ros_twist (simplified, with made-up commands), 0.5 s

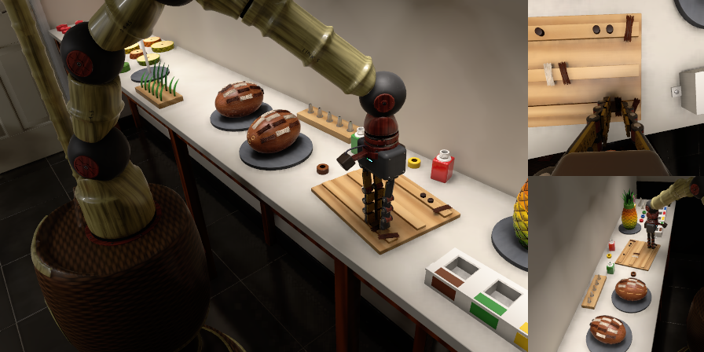R 526 -341 894, 0 -3 -100, 1 -100 3, 22. Base. Camera 48 -921 1510, 30 77 -55, 90 -43 -11

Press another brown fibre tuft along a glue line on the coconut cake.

twist: {linear: {x: 0.000, y: -0.001, z: -0.007}, angular: {x: 0.00, y: 0.00, z: 0.00}}
gripper: {position: 0.009}
cmd_vel: {linear: {x: 0.000, y: 0.000}, angular: {z: 0.000}}
